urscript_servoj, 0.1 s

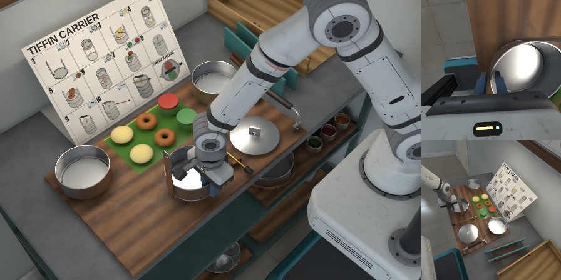R joints -48 30 121 0 29 -41, 359 331 51, 0 0 -100, 100 -2 0, 18. Torso joints 504. Base. Camera -125 806 1105, 44 -43 -79, -70 -71 0
servoj([-0.8382, 0.5298, 2.1085, -0.0034, 0.5044, -0.7120])
rq_move(213)
set_torso([0.504])
set_base([0.000, 0.000, 0.0000])

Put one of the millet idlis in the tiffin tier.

servoj([-0.8380, 0.5235, 2.1084, -0.0028, 0.5106, -0.7127])
set_base([0.000, 0.000, 0.0001])
